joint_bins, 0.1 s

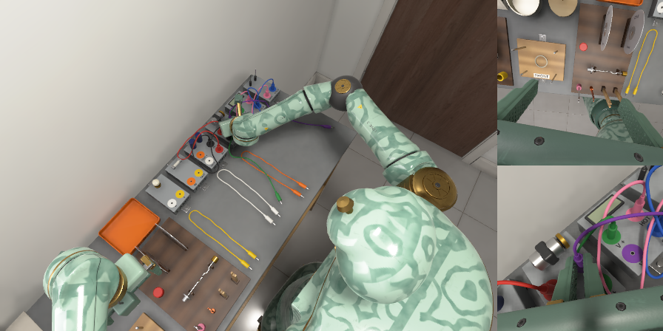R joints 106 26 -118 85 -157 80 81, 690 -222 53, 64 -32 -70, -44 -90 1, 10. L joints -4 125 37 111 164 -112 75, 417 329 314, 0 0 -100, 0 -100 0, 110. Torso joints 238. Base. Camera 215 219 974, 30 -34 -89, -74 -67 0

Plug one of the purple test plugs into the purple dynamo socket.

128 128 128 128 128 128 128 59 128 128 128 128 128 128 128 255 128 128 128 128
